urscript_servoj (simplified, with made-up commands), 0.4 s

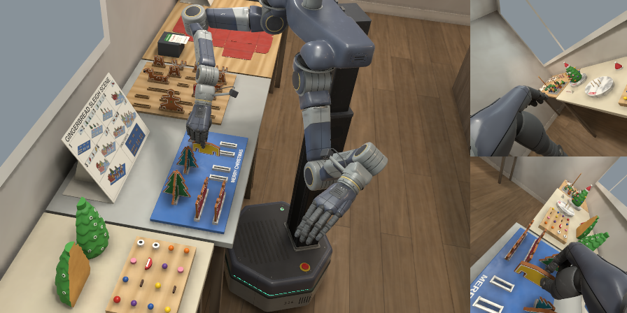R joints 16 80 -104 98 61 -41 31, 396 107 984, -3 5 -100, 44 90 3, 0, tips 16 38 124, 16 57 126, 7 44 69, -10 41 61, -21 40 55. L joints 91 44 3 92 50 -89 -37, 233 698 1169, 39 27 -88, -73 -49 -48, 96, tips 15 12 123, 21 -106 124, 4 -106 125, -13 -107 122, -28 -104 102. Torso joints 675. Base. Camera 662 1451 2128, -21 -72 -66, -97 22 6
right: servoj([0.2723, 1.3909, -1.8155, 1.7126, 1.0696, -0.7235, 0.5336])
right: rq_move(255)
right: set_thumb([0.016, 0.038, 0.124])
right: set_index([0.016, 0.057, 0.126])
right: set_middle([0.007, 0.044, 0.069])
right: set_ring([-0.010, 0.041, 0.061])
right: set_little([-0.021, 0.040, 0.055])
left: servoj([1.5952, 0.7695, 0.0440, 1.6118, 0.8734, -1.5595, -0.6515])
left: rq_move(0)
left: set_thumb([0.015, 0.012, 0.123])
left: set_index([0.021, -0.106, 0.124])
left: set_middle([0.004, -0.106, 0.125])
left: set_ring([-0.013, -0.107, 0.122])
left: set_little([-0.028, -0.104, 0.102])
set_torso([0.675])
set_base([0.000, 0.000, 0.0000])

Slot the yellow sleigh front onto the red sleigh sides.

right: servoj([-0.0405, 1.3163, -1.7648, 1.4672, 0.9707, -0.7400, 0.6540])
right: set_thumb([0.016, 0.042, 0.123])
right: set_index([0.016, 0.051, 0.124])
right: set_ring([-0.010, 0.041, 0.062])
left: servoj([1.5954, 0.7675, 0.0443, 1.6149, 0.8742, -1.5604, -0.6513])
set_base([0.000, 0.000, 0.0003])
